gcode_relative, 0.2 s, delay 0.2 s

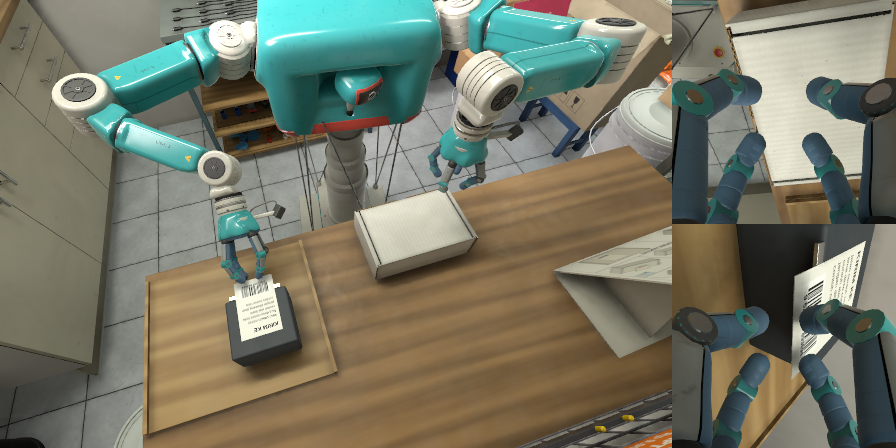R 546 -272 886, 81 13 -57, 51 -63 58, 31, tips 0 -22 123, 22 0 123, 0 23 123, -22 0 123. L 437 153 970, 0 1 -100, 70 71 0, 40, tips 0 27 123, 27 0 123, 0 -26 123, -26 0 123. Base. Camera 830 -116 1488, -53 4 -85, 13 99 -4

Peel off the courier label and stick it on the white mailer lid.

T1 G91 G1 X4.3 Y0.3 Z-0.6 A0.0 B0.0 C0.0 S17.7
T1 M100 (thumb) 0.0 3.1 0.0
T1 M100 (index) -3.3 0.0 0.1
T1 M100 (middle) 0.0 -2.2 0.1
T1 M100 (ring) 2.7 0.0 0.1
T2 G91 G1 X0.0 Y0.0 Z0.0 A0.0 B0.0 C0.0 S39.9
